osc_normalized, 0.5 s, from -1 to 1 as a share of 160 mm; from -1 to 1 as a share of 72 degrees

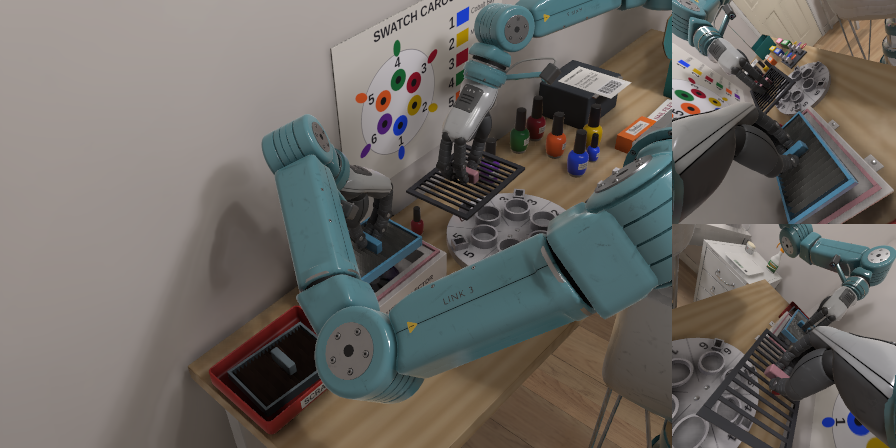R 456 -1 135, 0 0 -100, -1 100 0, 10, tips 16 34 124, 22 58 126, 5 60 125. L 478 196 122, 3 3 -100, 0 100 3, 7, tips 16 -33 124, 21 -55 125, 4 -55 126. Camera -111 748 808, 59 -50 -63, -70 -71 -9

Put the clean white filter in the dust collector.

[0.000, 0.000, 0.000, 0.000, 0.000, 0.000, 1.00, 0.000, 0.000, 0.000, 0.000, 0.000, 0.000, 0.000, 0.000, 0.000, 0.016, -0.005, -0.046, 0.003, -0.002, -0.001, 1.00, 0.000, 0.000, 0.000, 0.000, 0.000, 0.000, 0.000, 0.000, 0.000]
